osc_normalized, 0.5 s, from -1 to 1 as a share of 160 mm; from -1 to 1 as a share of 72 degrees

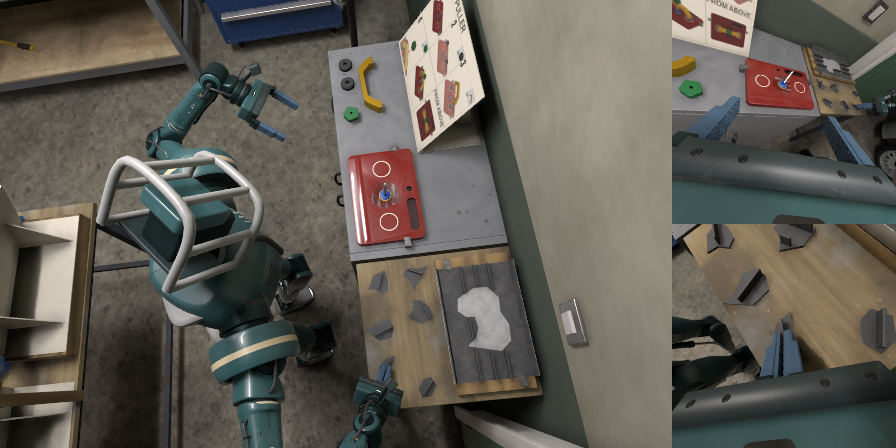R 285 -339 22, 42 50 -76, 76 -65 -1, 3. L 294 331 249, 62 -59 -52, -53 -80 28, 110. Base. Camera 285 -350 1269, 2 33 -94, 93 -36 -11

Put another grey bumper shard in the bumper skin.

[0.041, -0.002, 0.300, 0.000, 0.000, 0.003, 1.00, 0.000, 0.000, 0.000, 0.000, 0.000, 0.000, -1.00, 0.000, 0.000, 0.000]
